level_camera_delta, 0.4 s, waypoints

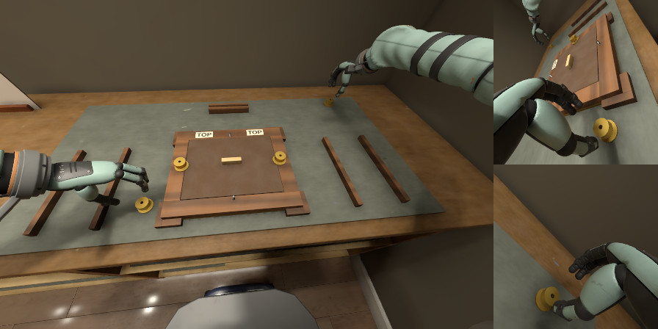R 323 304 560, -1 99 10, -10 -10 99, 42, tips 13 12 104, 20 67 105, 6 67 105. L -227 306 147, 8 99 6, -81 10 -58, 42, tips 12 -12 104, 20 -67 105, 5 -67 105. Base. Camera 377, 2 81 59, 100 -3 0

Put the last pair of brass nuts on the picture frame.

R501546502489499499501t500500500i500500500m500500500 L506545499493501510500t500500500i500500500m500499500 B500500500
